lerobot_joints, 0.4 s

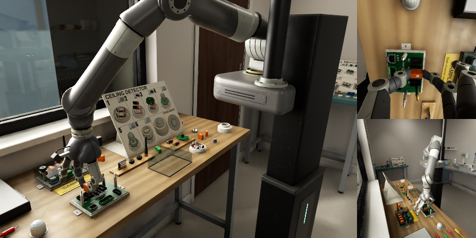R joints -81 66 -20 81 -142 -42 -129, 309 580 59, 4 1 -100, 98 19 4, 22, tips 0 -23 175, 30 96 176, 0 21 177, -30 94 176. Torso joints 964. Base. Camera -462 858 550, 71 -62 -32, -66 -75 1
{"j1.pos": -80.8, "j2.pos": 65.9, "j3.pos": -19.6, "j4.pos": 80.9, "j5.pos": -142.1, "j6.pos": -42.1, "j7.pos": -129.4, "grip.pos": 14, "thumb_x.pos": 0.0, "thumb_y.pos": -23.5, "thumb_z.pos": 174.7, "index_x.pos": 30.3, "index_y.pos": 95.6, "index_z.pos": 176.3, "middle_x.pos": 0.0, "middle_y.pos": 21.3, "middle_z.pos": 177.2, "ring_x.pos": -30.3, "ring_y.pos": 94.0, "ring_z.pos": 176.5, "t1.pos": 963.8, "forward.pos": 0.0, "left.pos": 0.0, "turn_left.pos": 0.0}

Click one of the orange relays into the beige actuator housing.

{"j1.pos": -80.4, "j2.pos": 65.9, "j3.pos": -19.2, "j4.pos": 81.2, "j5.pos": -141.8, "j6.pos": -42.0, "j7.pos": -129.6, "grip.pos": 5, "thumb_x.pos": 0.0, "thumb_y.pos": 9.2, "thumb_z.pos": 158.5, "index_x.pos": 30.3, "index_y.pos": 96.0, "index_z.pos": 176.1, "middle_x.pos": 0.0, "middle_y.pos": -27.0, "middle_z.pos": 147.5, "ring_x.pos": -30.3, "ring_y.pos": 94.0, "ring_z.pos": 176.4, "t1.pos": 963.8, "forward.pos": 0.0, "left.pos": 0.0, "turn_left.pos": 0.0}
